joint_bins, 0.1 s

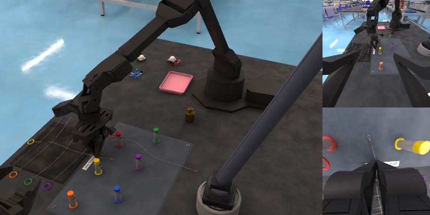R joints 52 30 88 9 53 49, 345 -62 12, 0 20 -98, 3 98 20, 0. L joints 17 4 120 79 70 56, 357 183 180, -9 -93 -34, -99 12 -6, 66. Camera -17 511 677, 23 -76 -61, -96 -30 0

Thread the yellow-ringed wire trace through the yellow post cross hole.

124 125 130 133 124 125 0 128 128 128 128 128 128 255
